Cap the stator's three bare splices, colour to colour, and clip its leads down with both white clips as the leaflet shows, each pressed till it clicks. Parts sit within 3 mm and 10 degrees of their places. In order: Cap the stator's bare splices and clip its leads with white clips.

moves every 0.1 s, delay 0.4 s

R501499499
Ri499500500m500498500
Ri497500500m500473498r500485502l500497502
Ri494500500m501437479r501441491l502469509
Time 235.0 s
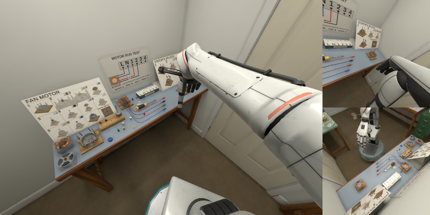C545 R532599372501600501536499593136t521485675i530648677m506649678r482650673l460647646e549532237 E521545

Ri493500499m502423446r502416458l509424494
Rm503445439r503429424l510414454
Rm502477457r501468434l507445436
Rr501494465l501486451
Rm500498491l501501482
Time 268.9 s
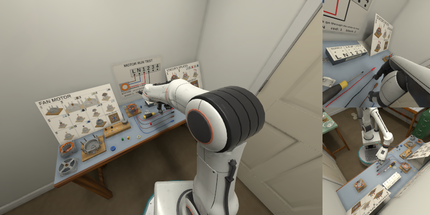C542 R502645398504600505559494580026t521534677i522600679m509562605r486557594l470555584e527537282 E499542

R478510485498495502500
R487508490499497502500
R494505495
R497502498
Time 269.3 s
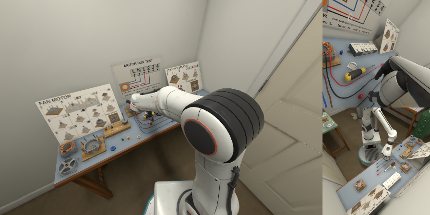C542 R485650386504600505551494586026t521534677i522600679m509562605r486557594l470555584e524536279 E499542

hold
hold
hold
hold
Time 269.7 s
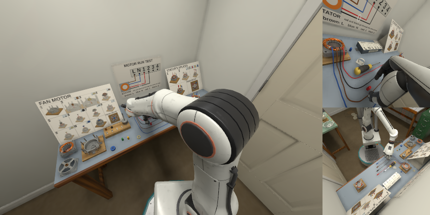C542 R481653384502600504549495587026t521534677i522600679m509562605r486557594l470555584e523536280 E499542

hold
R502499500
R503499500
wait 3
R500506499t500506500i500493500
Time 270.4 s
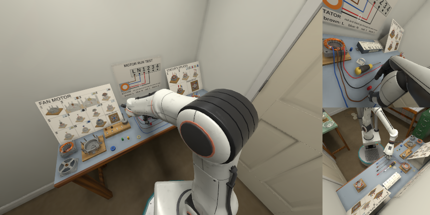C542 R481653384502600504549496587026t521534677i522600679m509562605r486557594l470555584e523536279 E499542

R500512499
R500515499i500493500
R500513500t500504500i500493500
R501509500t500504500i500493500
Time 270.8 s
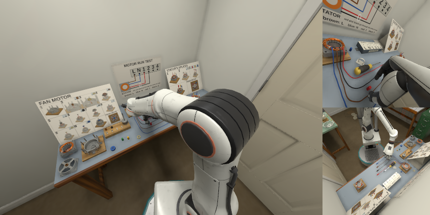C542 R481654384502600504549496587025t522535677i522599679m509562605r486557594l470555584e523537280 E499542

R501504499t500505500i500492500
R501501499t499505500i500492500
Rt500505500i501492500
Rt500505500i501492499
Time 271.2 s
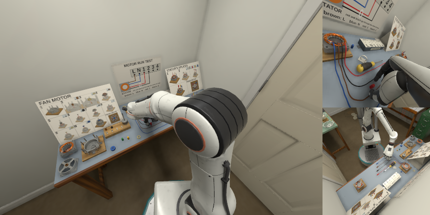C542 R481660384502600503549496587013t522541677i522590679m509562605r486557594l470555584e521538283 E499542

Rt500505500i501492500
Rt500505500i501493500
Rt500504499i500495498r500500499
Rt501509497i502491496m500500496r500500496l500501497
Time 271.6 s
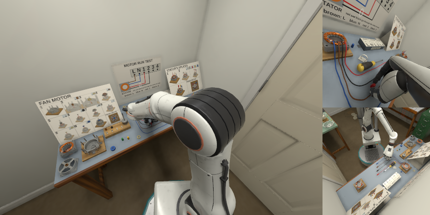C542 R481660384502600504549496587002t521547677i523580679m508562605r486557594l470555584e521538283 E499542

Rt501514495i502488494l501500496
Rm501500495r500500496l501501496
Rt502514496i502487496m501500495r500500496l501501496
Rr500500496
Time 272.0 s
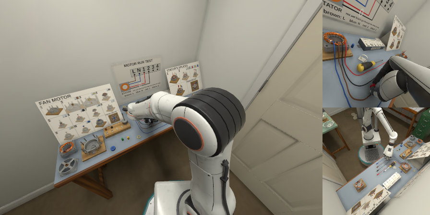C542 R481660384502600504549496587000t521548677i523577679m508562604r486557593l470555584e521538283 E499542

R501498500i502486496m500500496r500501496l500501497
R504493502500499500500m500500496r500501496l500501497
R508488505500497500500
R516484511500494500500m500500496r499501496l500501497
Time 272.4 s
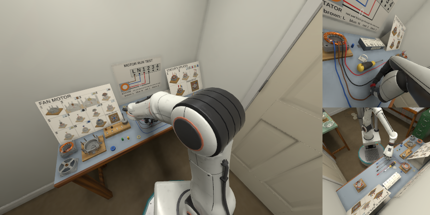C542 R481660384502600504549496587000t521549676i523577679m509562598r486557587l470557578e521538283 E499542

R524482517500492500500m500500496l500501497
R533481524501490500500
R539481530501489500500m500501497r500502498l500501498
R542482531500490500500
